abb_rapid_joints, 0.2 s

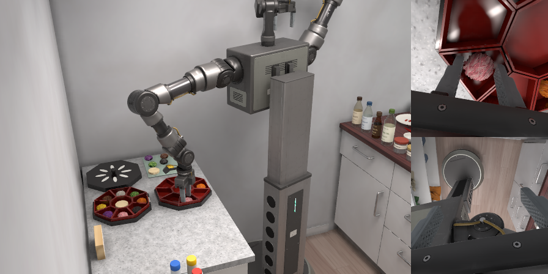R joints 8 144 55 128 -75 77 167, 230 -274 1538, 0 0 -100, 0 -100 0, 110. L joints 22 87 -122 122 12 -34 -64, 38 488 900, 0 0 -100, 52 -85 0, 44. Torso joints 940. Base. Camera -1351 1306 1936, 75 -51 -42, -57 -82 -3
T_ROB_R: MoveAbsJ [8.2,144.2,55.3,128.2,-75.1,76.9,167.0], vmax, fine, tool0;
T_ROB_R: g_MoveTo 110.0;
T_ROB_L: MoveAbsJ [22.5,87.1,-122.3,122.1,12.0,-34.3,-63.7], vmax, fine, tool0;
T_ROB_L: g_MoveTo 44.2;
Set_torso [940.2];
Set_base [0.0,0.0,0.0];

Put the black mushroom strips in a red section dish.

T_ROB_L: MoveAbsJ [23.1,90.8,-121.2,125.8,10.0,-34.7,-64.6], vmax, fine, tool0;
